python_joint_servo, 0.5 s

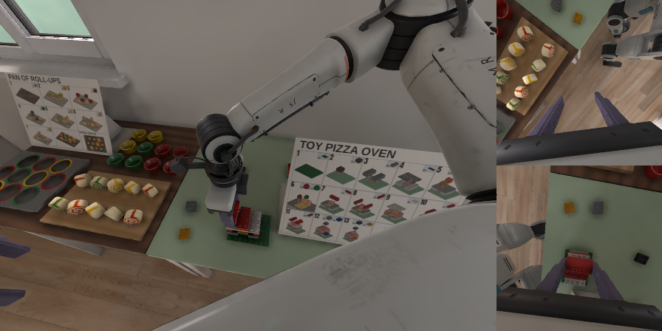R joints 110 19 -116 117 -81 65 31, 344 -52 103, 0 -1 -100, 88 -48 0, 62. L joints 108 85 -99 127 -84 96 -32, 330 360 177, 0 0 -100, -96 -27 0, 76. Torso joints 308. Base. Head -20 50. Camera 142 -26 533, 61 -22 -77, -34 -94 0
right.servo_j([1.918, 0.329, -2.022, 2.048, -1.414, 1.138, 0.542])
right.gripper.move(0.062)
left.servo_j([1.881, 1.480, -1.734, 2.223, -1.462, 1.668, -0.551])
left.gripper.move(0.076)
torso.move(0.308)
base.move(0.000, 0.000, 0.000)
head.move(-0.348, 0.872)

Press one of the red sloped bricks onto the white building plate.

right.servo_j([1.901, 0.322, -2.033, 2.047, -1.435, 1.125, 0.552])
right.gripper.move(0.051)
left.servo_j([1.881, 1.480, -1.734, 2.222, -1.462, 1.667, -0.551])
head.move(-0.345, 0.872)
